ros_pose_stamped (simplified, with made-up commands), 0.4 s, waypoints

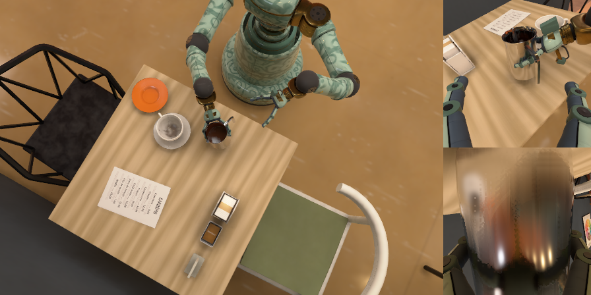R 653 67 83, 64 66 -39, -67 73 14, 65, tips 0 -37 96, 0 39 97. L 539 151 178, 73 -51 -45, -65 -72 -23, 83, tips 0 50 96, 0 -49 97. Camera 853 188 1169, -16 -9 -98, -47 88 0
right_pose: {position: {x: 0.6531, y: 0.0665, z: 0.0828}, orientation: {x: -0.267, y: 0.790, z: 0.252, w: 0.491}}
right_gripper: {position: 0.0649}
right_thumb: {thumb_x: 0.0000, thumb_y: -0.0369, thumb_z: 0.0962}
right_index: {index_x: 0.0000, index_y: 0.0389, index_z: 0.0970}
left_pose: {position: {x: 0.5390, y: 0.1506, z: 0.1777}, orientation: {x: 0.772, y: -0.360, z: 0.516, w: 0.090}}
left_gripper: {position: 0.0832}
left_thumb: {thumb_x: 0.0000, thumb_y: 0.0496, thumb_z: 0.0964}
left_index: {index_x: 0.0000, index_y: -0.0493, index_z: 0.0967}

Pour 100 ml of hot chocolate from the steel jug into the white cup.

right_pose: {position: {x: 0.6424, y: 0.0393, z: 0.0831}, orientation: {x: -0.134, y: 0.837, z: 0.228, w: 0.479}}
right_gripper: {position: 0.0504}
right_thumb: {thumb_x: 0.0000, thumb_y: -0.0075, thumb_z: 0.0919}
right_index: {index_x: 0.0000, index_y: -0.0070, index_z: 0.0852}
left_pose: {position: {x: 0.5654, y: 0.1115, z: 0.2129}, orientation: {x: 0.751, y: -0.375, z: 0.534, w: 0.096}}
